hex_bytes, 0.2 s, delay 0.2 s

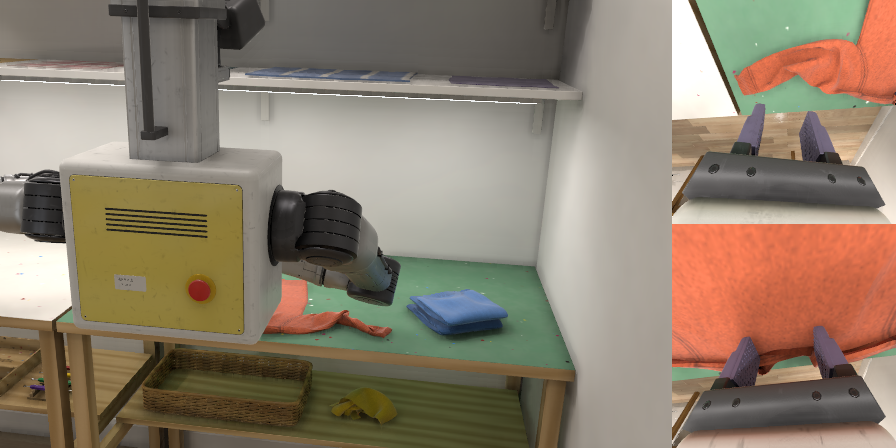R -221 656 1408, 0 100 0, 99 0 -15, 68. L -494 537 1481, 0 100 0, 92 0 -40, 45. Base. Camera 1456, 1 29 96, 100 -3 0

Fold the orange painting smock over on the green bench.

7E380580580080080047F80080080080080080085D800800800
